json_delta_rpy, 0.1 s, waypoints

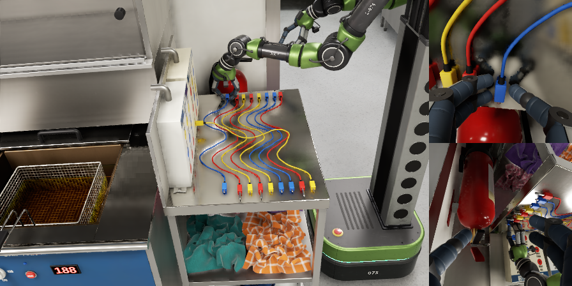R 346 -209 142, 62 29 -73, -42 91 0, 71, tips 0 -45 145, 12 44 147, -12 44 147. L 610 -44 18, -3 -16 -99, 100 -3 -3, 19, tips 0 19 146, 12 -17 146, -12 -17 146. Base. Camera 580 1410 878, 6 -80 -60, -100 0 -9

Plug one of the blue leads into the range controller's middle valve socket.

{"right": {"position": {"x": 0.2, "y": 0.4, "z": 0.0}, "rotation": {"roll": 0.0, "pitch": 0.2, "yaw": 0.0}, "index": {"index_x": 0.0, "index_y": 0.4, "index_z": 0.1}, "middle": {"middle_x": 0.0, "middle_y": 0.3, "middle_z": 0.1}}, "left": {"position": {"x": -0.1, "y": 0.0, "z": -0.4}, "grip": 0.11, "thumb": {"thumb_x": 0.0, "thumb_y": -5.0, "thumb_z": -1.0}, "index": {"index_x": 0.0, "index_y": 4.2, "index_z": 0.3}, "middle": {"middle_x": 0.0, "middle_y": 3.0, "middle_z": 0.0}}}
